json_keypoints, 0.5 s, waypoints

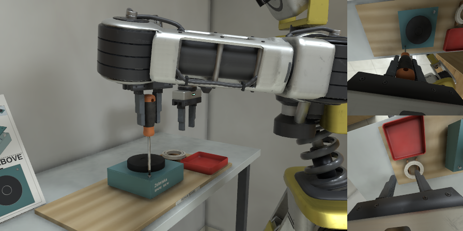R 308 -295 134, 0 0 -100, 46 89 0, 51. L 373 9 216, -1 0 -100, -71 -70 1, 33. Base. Camera 220 721 368, 13 -97 -19, -99 -13 0
{"right": {"points": [307.6, -294.9, 254.0, 291.9, -326.2, 133.9, 324.0, -263.4, 134.0]}, "left": {"points": [373.7, 9.1, 336.1, 354.4, -9.8, 216.2, 391.9, 27.4, 215.9]}, "base": [0.0, 0.0, 0.000]}

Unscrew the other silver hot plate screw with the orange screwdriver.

{"right": {"points": [307.6, -295.0, 254.0, 291.9, -326.4, 133.9, 324.0, -263.6, 134.0]}, "left": {"points": [373.5, 9.6, 331.7, 361.2, -8.9, 211.8, 385.1, 26.9, 211.6]}}
